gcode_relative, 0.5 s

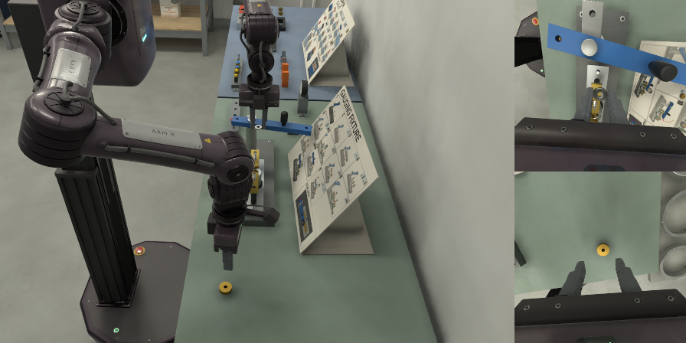R 367 -416 987, 0 0 -100, -10 -99 0, 46. L 417 32 1036, 0 1 -100, 100 1 0, 21. Base. Camera 421 -1049 1754, 0 77 -64, 100 2 3

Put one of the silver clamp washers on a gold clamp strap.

T1 G91 G1 X-9.3 Y-4.0 Z-33.5 A0.3 B0.0 C35.3 S45.6
T2 G91 G1 X-5.2 Y-123.2 Z-10.1 A0.0 B0.0 C0.0 S0.0
